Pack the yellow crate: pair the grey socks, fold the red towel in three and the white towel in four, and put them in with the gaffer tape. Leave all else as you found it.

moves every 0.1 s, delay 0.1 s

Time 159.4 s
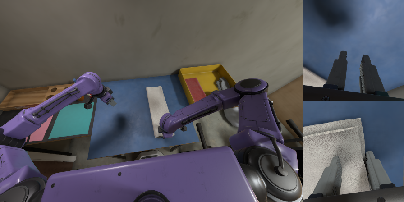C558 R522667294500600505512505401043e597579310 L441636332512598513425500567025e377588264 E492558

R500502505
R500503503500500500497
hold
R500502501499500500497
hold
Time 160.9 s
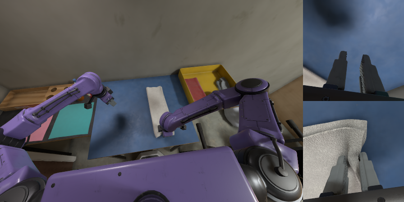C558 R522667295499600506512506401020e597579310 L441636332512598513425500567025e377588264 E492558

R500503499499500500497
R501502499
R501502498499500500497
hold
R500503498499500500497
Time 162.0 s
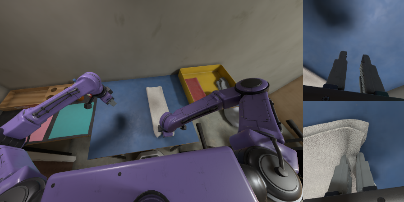C558 R522667295500600506512506401014e597579310 L441636332512598513425500567025e377588264 E492558

R499489505497500500500
R499479510497500500500
R498470515496500499500e506482498
R497463518495500499500
R495459524495499499500
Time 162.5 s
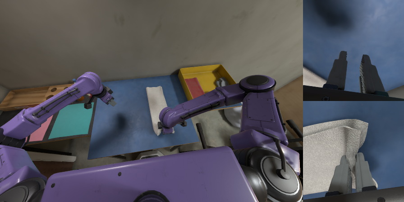C558 R521660298500600502512502401013e598574309 L441636332512598513425500567025e377588264 E492558

R494457530495499499500
R493457537495499499500e497479500
R492458544495499499500e496481501
R492460550495499499500e492483503
R491461553495499500500e487485505
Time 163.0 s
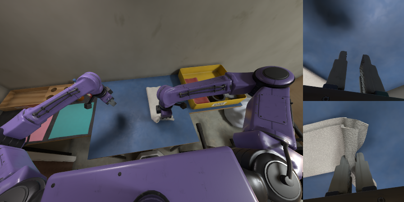C558 R519641312502600494513494401013e599564309 L441636332512598513425500567025e377588264 E492558

R491467554495499499500e482489508 L500500500
R490477554495498499500e476495511
R490492554496498499500e472501513
R490507553496499500500e470511514
R491520553496500500500e467517514
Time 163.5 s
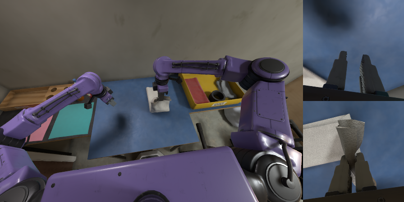C558 R514628337503599486515486402013e589560313 L441636332512598513425500567025e377588264 E492558

R492528553496500499500e463523513
R492532551498499499500e459524512
R492534548500499500500e461527509
R493535542502499501500
R494535536505500502500
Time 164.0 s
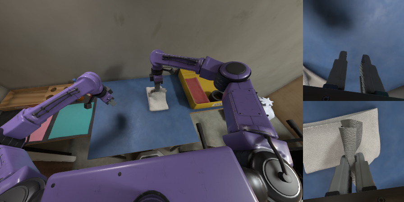C558 R510639360504598480517479404013e572569318 L441635332511599513425500567025e377588263 E492558

R495536531507500503500
R496535529509500504500
R497534526509500504500
R497530523509500503500
R497525518508500502500
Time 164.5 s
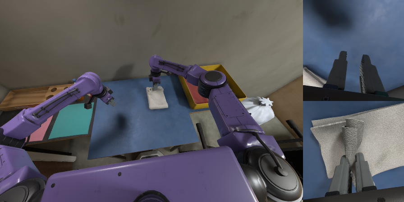C558 R508654374499599487518488402013e561579319 L441636332512598513425500567025e377588264 E492558

R498518513506500502500
R499511508
R500506504
hold
hold
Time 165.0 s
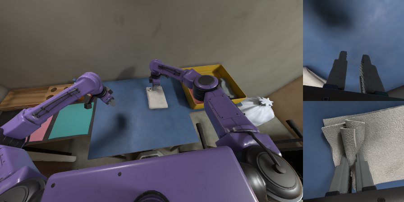C558 R507662380496600494518495402013e557583318 L441636332512598513425500567025e377588264 E492558

R500500500501500500500
hold
hold
hold
R500499501500500500528
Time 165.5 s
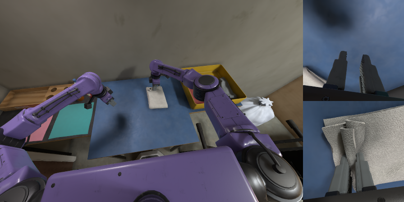C558 R507662380496600495518496402013e558583318 L441636332512598513425500567025e377588264 E492558

R499497503501500500500
R498492507503500501500
R498486511505500503500e507497501
R499478510506500504500
R500472505507500504506
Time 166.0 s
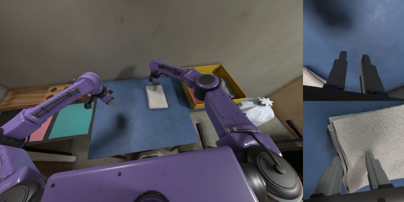C558 R507659382495600498518499402041e558582318 L441636332512598513425500567025e377588264 E492558

R503470490507501502500
R505473473506502500503
R509481452504503498500e549477494
R511490439503504497500
R512502434503504497500
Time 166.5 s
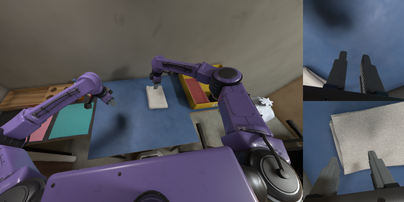C558 R508648376493599509516510402050e574573318 L441636332512598513425500567025e377588263 E492558

R511511437502504497500e529489491
R509518446501503497500e520497493
R507520458e514503495
R505519471e506506498
R504515482
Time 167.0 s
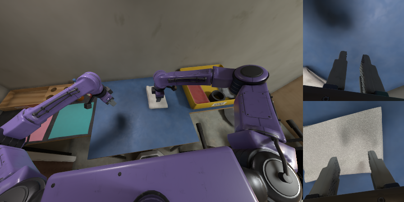C558 R512651350497599514511514402050e588568315 L441635332512598513425500567025e377588264 E492558

R502509491
hold
hold
hold
hold
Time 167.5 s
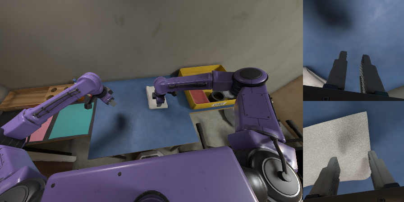C558 R513656345497599513511513401050e589570314 L441636332512598513425500567025e377588264 E492558

R501509498
R501518495
R501523494
R500521496
R500517498
R500512499e499509500
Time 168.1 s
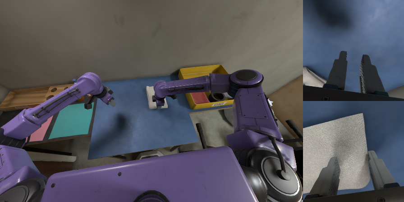C558 R513663344498599513511513401050e588573314 L441636332512598513425500567025e377588264 E492558

R500506500
hold
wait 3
R500502500
hold
R500503502
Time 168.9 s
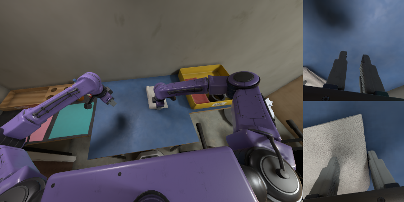C558 R513666344497599513511513402050e587575315 L441636332512598513425500567025e377588264 E492558

R500503505
R499503507
R499502508500500499495
R499503508
R499503508
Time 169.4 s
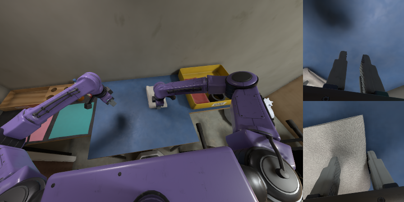C558 R513666346498599514511514402045e586575315 L441636332512598513425500567025e377588264 E492558

R500503506500500500495
hold
R501503502499500500495
hold
R501504500499500500495
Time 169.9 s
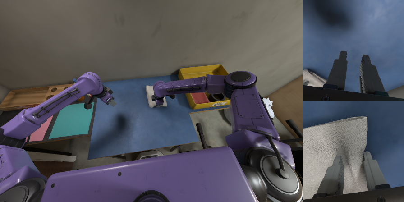C558 R513666348498599514511514402035e585575315 L441636332512598513425500567025e377588264 E492558

hold
R501504499499500500497
hold
hold
R501503499499500500495
